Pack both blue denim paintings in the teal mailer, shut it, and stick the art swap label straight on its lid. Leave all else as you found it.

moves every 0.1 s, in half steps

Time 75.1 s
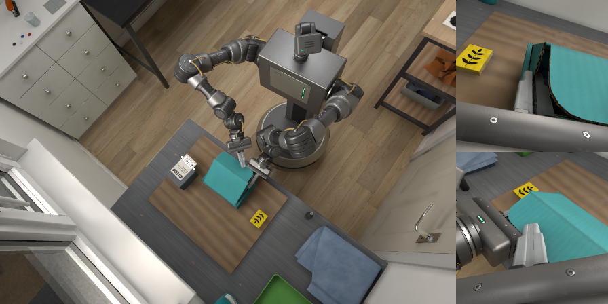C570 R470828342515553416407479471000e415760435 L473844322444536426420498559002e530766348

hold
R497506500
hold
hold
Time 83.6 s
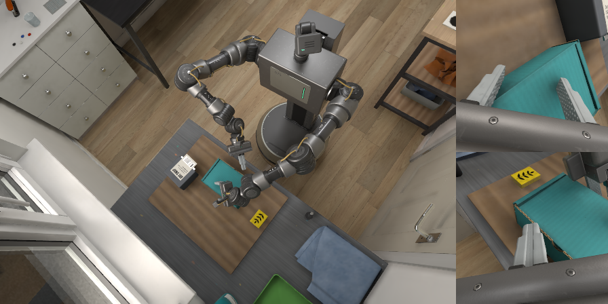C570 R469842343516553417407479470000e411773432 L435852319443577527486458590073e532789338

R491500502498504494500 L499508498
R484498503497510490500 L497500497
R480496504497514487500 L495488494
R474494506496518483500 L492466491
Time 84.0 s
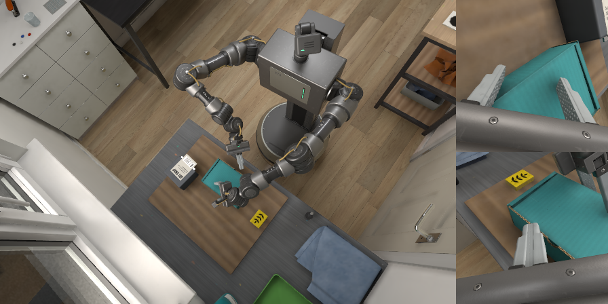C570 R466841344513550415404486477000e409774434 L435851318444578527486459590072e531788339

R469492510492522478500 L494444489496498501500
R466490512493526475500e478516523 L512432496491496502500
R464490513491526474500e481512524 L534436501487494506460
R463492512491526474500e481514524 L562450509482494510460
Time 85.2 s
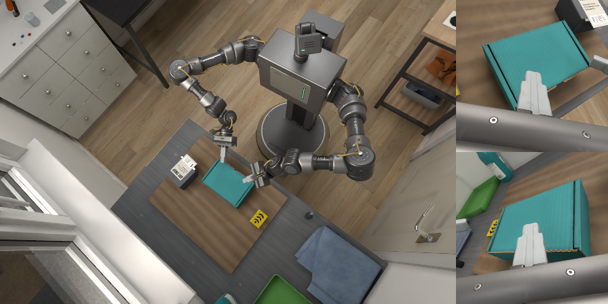C570 R443837351485535407414541529000e399782446 L472829326427567486475492596000e580765326

R462498513493528475532e507480497 L569482521480492511500
R463498512493528475500e511476491 L553488514485494507500
R463498512493528472500e513474487 L533492509493496503500
R463502512493528472500e518474480 L514498504
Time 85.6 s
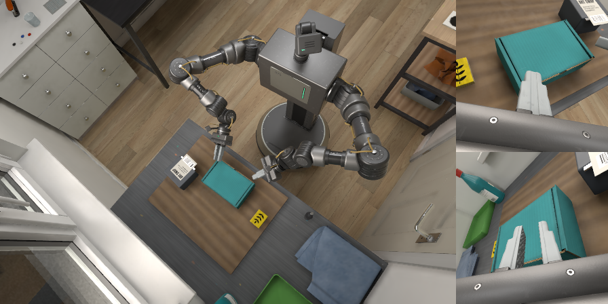C570 R436837354474534410430558542028e401779445 L482826329424562478471499596000e590763326

R462504513493528472500e524468475 L504500502500500500500
R464506513493528472500e529470469
R464504513491530474500
R466506512491528474500
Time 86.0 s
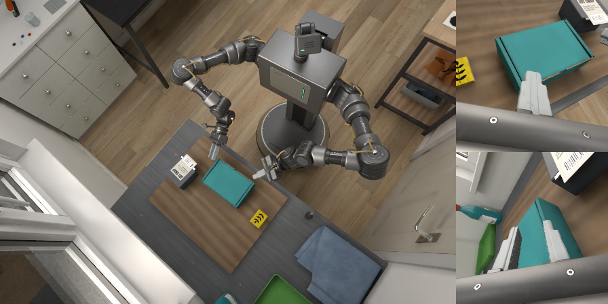C570 R429837356463535414452572550032e405773440 L482826329424562478471499596000e591764326

R465506511493528472500
R463510512493528472500
R463510512494530474500
R466510512493530472500 L500500500
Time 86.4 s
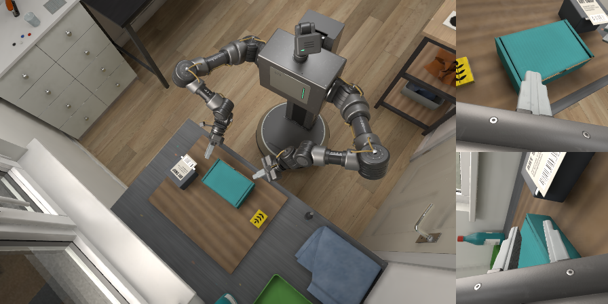C570 R421839359454539420477582553032e410770435 L482826329425562478471499596000e591764326

R469508512491528474500
R469510512491528474500
R467512514493528472500e506494495
R467512514493528472500
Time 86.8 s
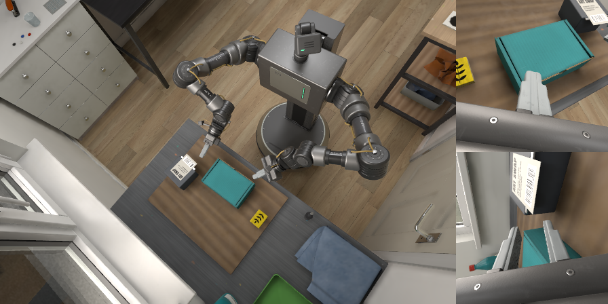C570 R415841362447544428503587550032e411770434 L482826329424562478471499596000e591763326

R469510512493528475500
R472510513493526475500
R474510513494524477500
R476508512494522479500
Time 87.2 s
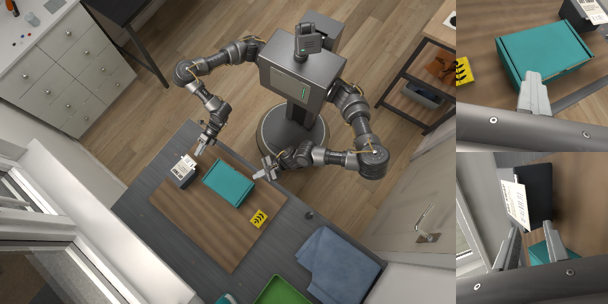C570 R409844364442550435527586543032e410770435 L482827329424562478471499596000e591763326

R481506508495516484500
R488504504496512488500
R493502503499508493500
hold
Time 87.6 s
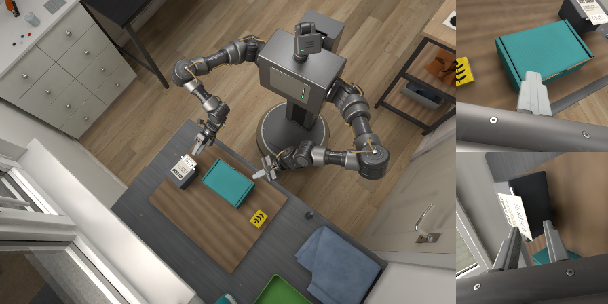C570 R407844365441553439536585538032e409770437 L482827329424562478471499596000e591763326

hold
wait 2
R500500500499500498500
R501500502
R503500503500500500500
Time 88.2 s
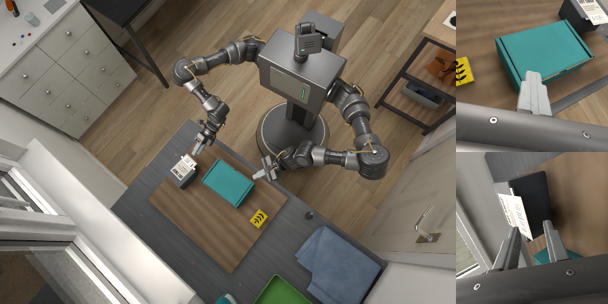C570 R407844365442553439537585538032e408770437 L482827329424562478471499596000e591763326

hold
hold
hold
R493502495
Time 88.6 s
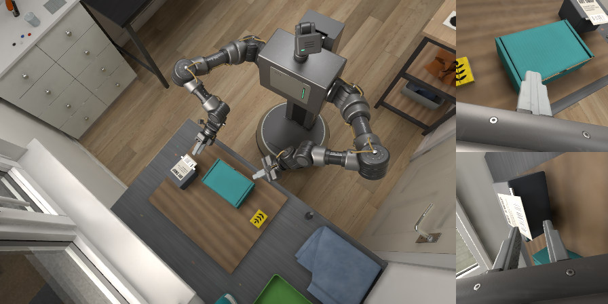C570 R407844365441553439537585538032e409770437 L482827329424562478471499596000e591763326

R488504489
R482508481
R477510475e488518507
R473510473e489514509
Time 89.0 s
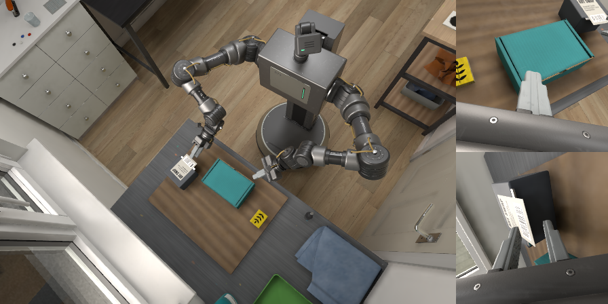C570 R404846362441553439537585538032e407773438 L482827329424562478471499596000e591763326

R473508473500500500468
R478504476
R483498483
R488492489
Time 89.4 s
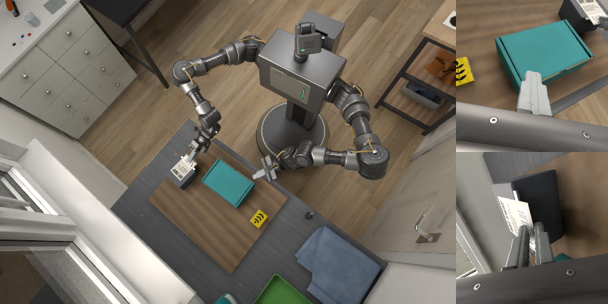C570 R399847357441554439537584539007e405775439 L482826329424562478471499596000e591763326

R490484490
R491494492
R493500495
R496504498
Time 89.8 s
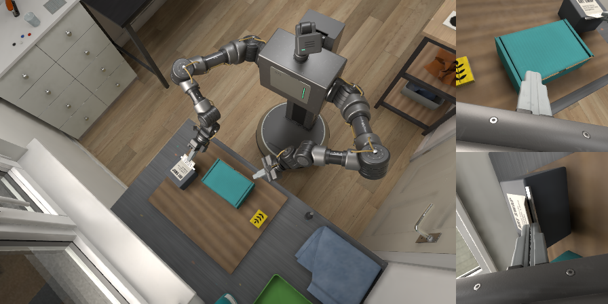C570 R399843357441552439536585538000e405774440 L482826329424562478471499596000e591763326

R496502498
hold
R497502497
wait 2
R497500497
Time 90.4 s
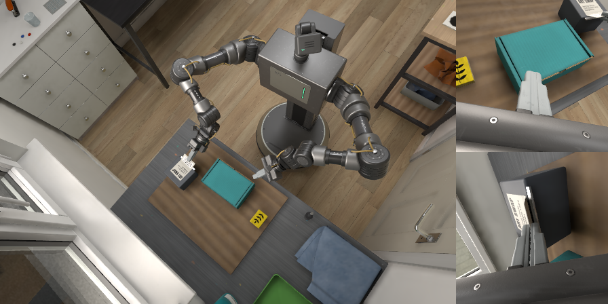C570 R399843357441553439537585538000e405773440 L482826329424562478471499596000e591763326

R496496495
R496490495
R496482495
R496474498
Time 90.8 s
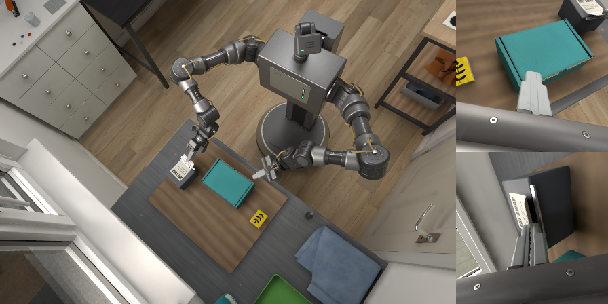C570 R398841356441553439537585539000e405772440 L482827329425562478471499596000e591763326

R493464495
R488456489e503474513
R485448484500498500500e504470515
R487442487500496500500
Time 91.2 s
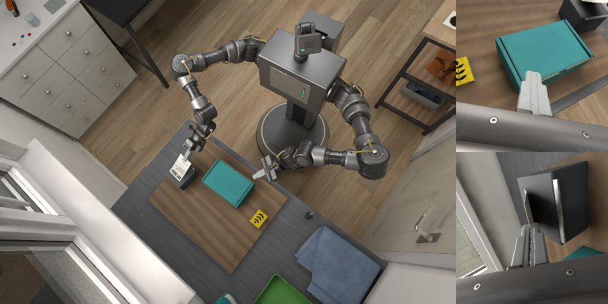C570 R396834354441553439537585538000e406768443 L482826329424562478471499596000e591763326

R495444491500492500500
R513458487498484501500
R529474482498474501500
R541492477500464500500
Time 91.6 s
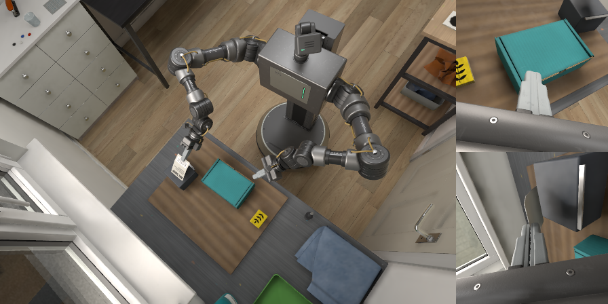C570 R397824351446553434533585541000e405765448 L482826329424562478471499596000e591763326

R541502477500460500500
R542506479500460500500e477522532
R542502479498460501500e480520529
R544502477498458501500
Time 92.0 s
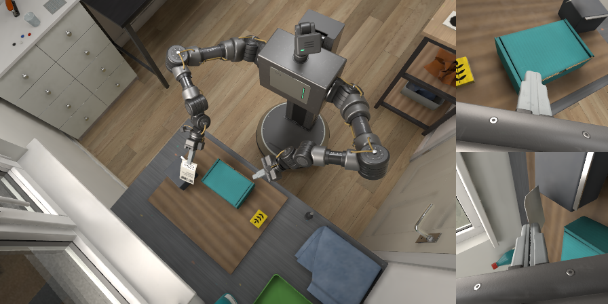C570 R406824346468553421519585549000e400769454 L482827329425562478471499596000e591763326

R542502479500458500500
R542504479500458500500
R542504482500458500500
R542502482498460501500
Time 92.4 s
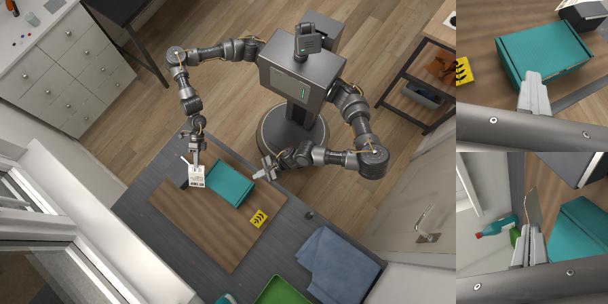C570 R415825342492553415503585553000e397774457 L482826329424562478471499596000e591763326

R543500483498460501500
R543502483500460500500e499510493
R543502483500458500500
R541502484500458500500
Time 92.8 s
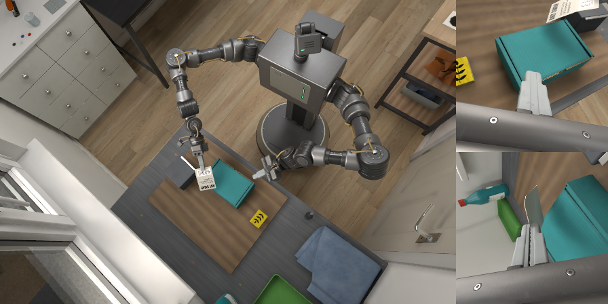C570 R422825339513553416490585552000e397777456 L482826329424562478471499596000e591763326

R541502484500460500500
R541500484500460500500
R541502484500460500500
R543502486500458500500
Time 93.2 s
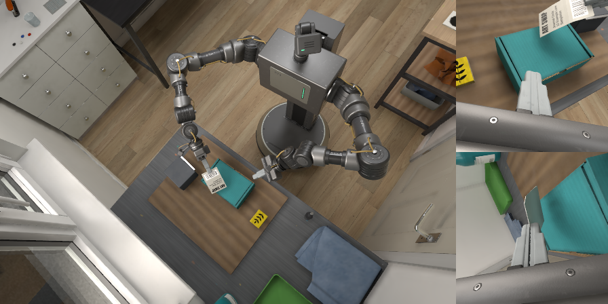C570 R432825335539553424473585546000e398779451 L482826329424562478471499596000e591763326

R541502487500460500500
R540500488498462501500
R537502488498464501500
R531502490500468500500
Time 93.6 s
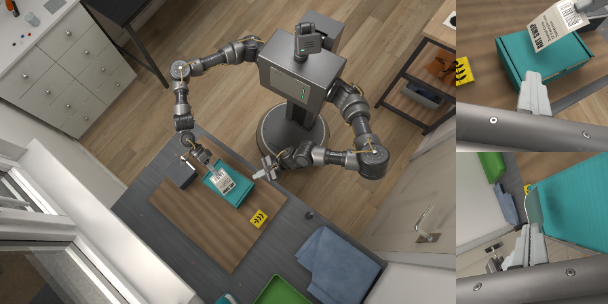C570 R439826333556553436463585537000e402780442 L482827329425562478471499596000e591763326

R526502491500474500500
R519500495500482500500
R512500498500488500500
R504500499
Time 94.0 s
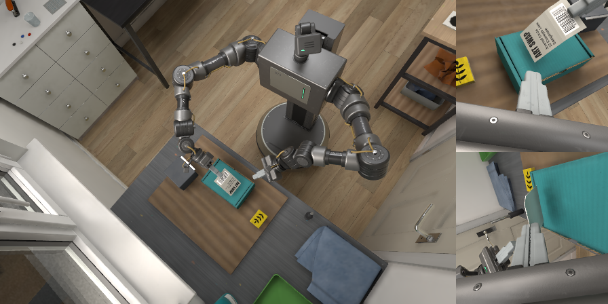C570 R444826331566553446457585531000e405781436 L482827329424562478471499596000e591763326

R502500499500498500500
hold
hold
R500506500 L495502504498496501500
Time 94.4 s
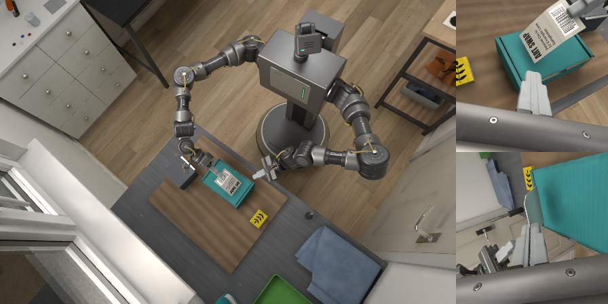C570 R444826331567553447456585530000e405781436 L482827329424562478471499596000e591763326

R498512501 L486506509498492501500
R495522504 L477510516498486501500
R489528506 L468514521500478500500e418468520
R486532509 L462516526500474500500e399462531
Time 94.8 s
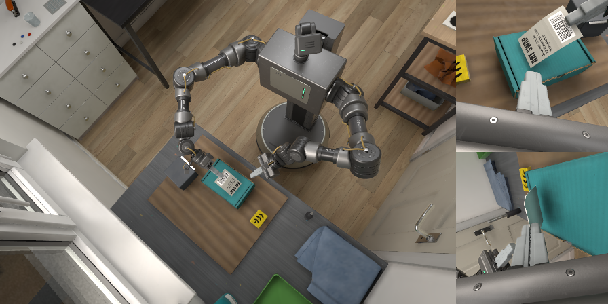C570 R444830331567553447456585530000e405783436 L478829331427561470462500593000e581760328

R484532513 L459518526497474500500e388464540
R483534514 L462518526498474501500
R484532513 L462516526498472501500
R488536510 L461516529498472501500
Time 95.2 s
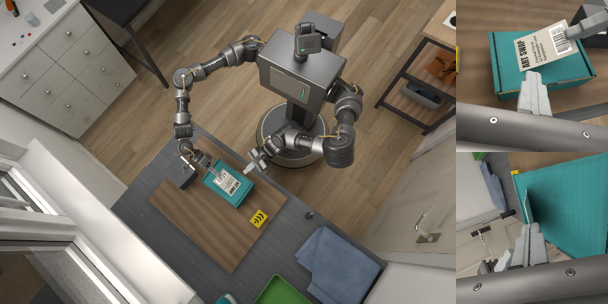C570 R440837334567553447456585530000e403787437 L470832337433560457446500584000e559754337

R491536508 L460516530498472501500
R492534506 L459518526498474501500
R495528504e500508497 L457520514498478501500
R498520501 L456524487498486501500
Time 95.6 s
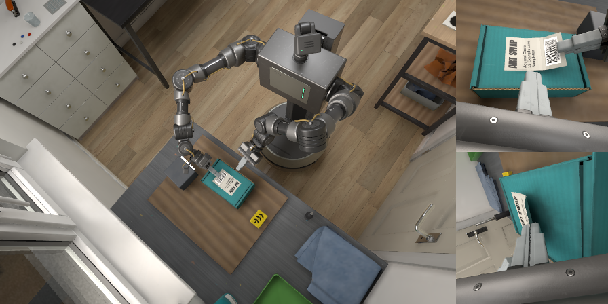C570 R438844335567553447457585530000e402790438 L461836342441559445432500573000e537753350

R502510499 L454524463500492500500e472532500
R502504499 L454524447e487534484
R502500499500500500510 L454524447
R500500500500500500509 L459526456
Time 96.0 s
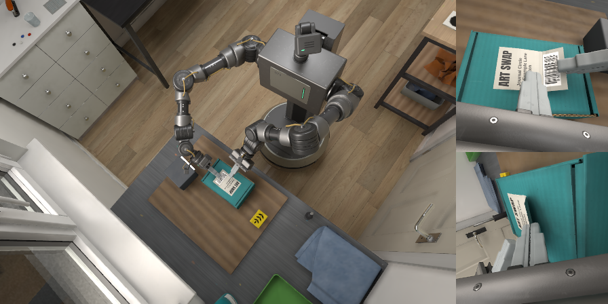C570 R439845335567553447456585530000e402791437 L453840334444560443429500571000e533760349

L467528465
L477526478
L487524487
R501498502 L496516495
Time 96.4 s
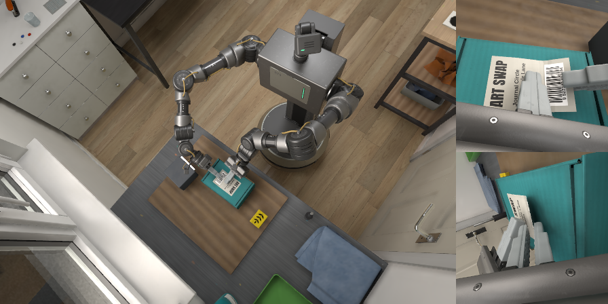C570 R438845335567553447456585530008e402791437 L446846328443559443429501571000e531767346

L500512500
hold
hold
hold
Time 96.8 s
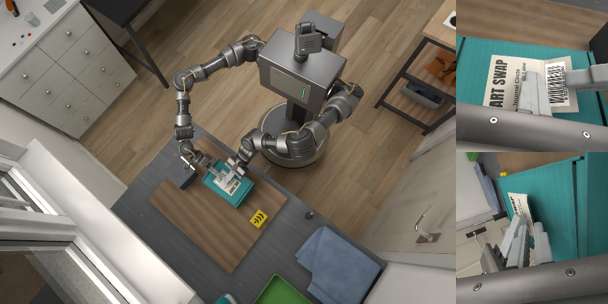C570 R439845335567553447456585530008e402791438 L446847328443559443429500571000e531768346

hold
hold
hold
R499500498
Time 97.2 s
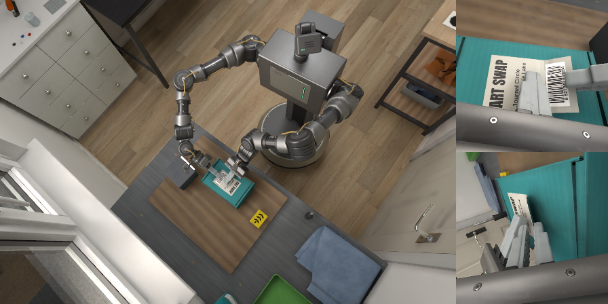C570 R439845335567553447456585530008e402791438 L446847328443559443429500571000e531768346

hold
hold
R500502497
hold
hold
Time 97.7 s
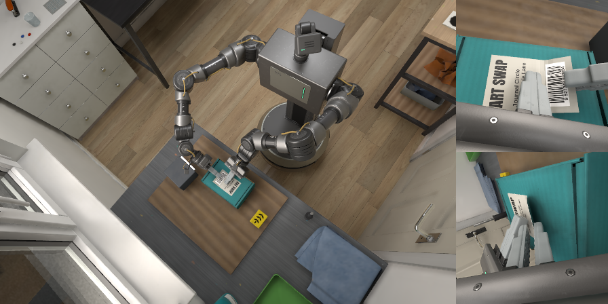C570 R439845335567553447456585530008e402791437 L446847328443559443429500571000e531768346

R497498500500500500505
R494496502 L500508500
R486494509
R482494512 L501510502
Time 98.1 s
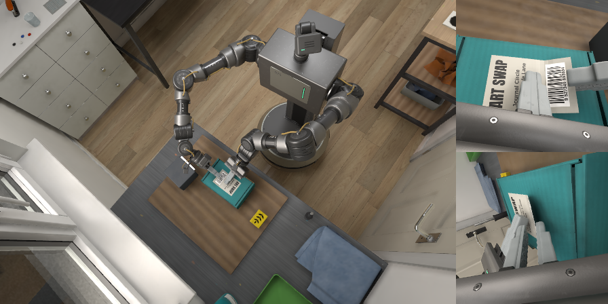C570 R438844336567553447456585530013e402790438 L446847328443559443429500571000e531768346

R475494517
R471492521 L500510500502500499540
R469482528 L502510499502500499540
R468472531 L502510499502500499540
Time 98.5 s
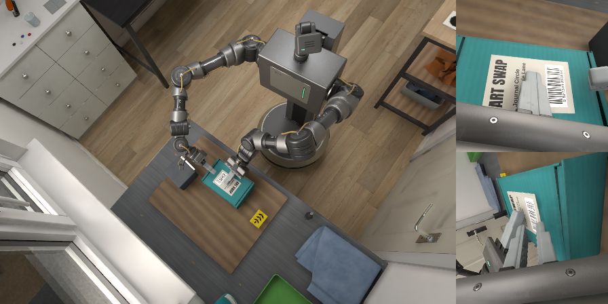C570 R433843340567553447456585530013e399789443 L446847328443558442429500571000e531768346

R471460534 L500510500502500499540
R471456537 L500510500503500497540
R471454537 L500510500503500497540
R471456537 L502510499503500497540
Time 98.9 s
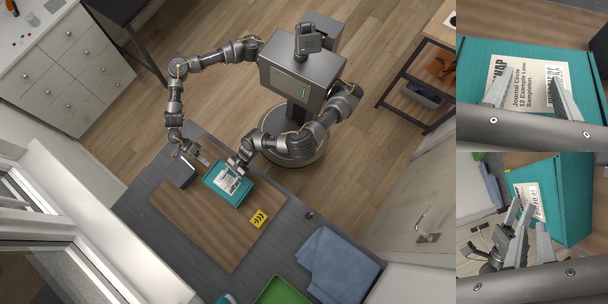C570 R427834347566553447456585530013e397783451 L446847328443558442429500571052e531768346

R471458534 L502510499500500497530
R472460533
R479470525
R484480515
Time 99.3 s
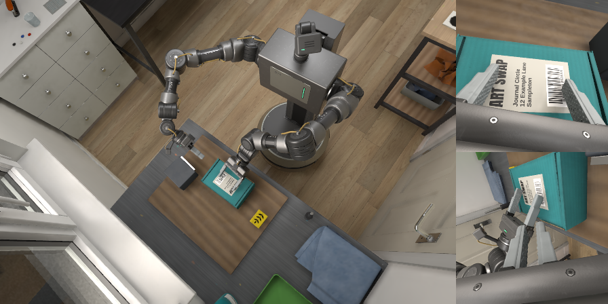C570 R421825355566553447456585530013e395779458 L446847328443558442429500571089e530768346

R494490505
R497498500
hold
hold
hold
